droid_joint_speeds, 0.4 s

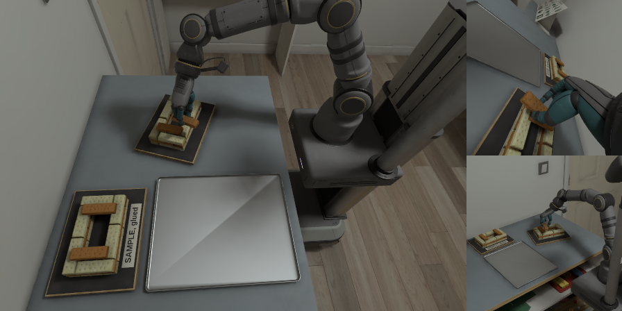R joints 18 25 16 85 33 59 -80, 540 63 111, 1 2 -100, 47 88 2, 11, tips 13 22 105, 13 54 105, 6 37 54. Torso joints 469. Base. Camera 472 525 631, -9 -54 -83, -100 7 6

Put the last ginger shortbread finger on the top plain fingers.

[0.23, 0.44, -0.06, -0.56, -0.08, 0.46, -0.39, 1.00, 0.000, 0.000, 0.000, 0.000, 0.000, 0.000, 0.000, 0.000, 0.000, 0.000, 0.000, 0.000, 0.000]
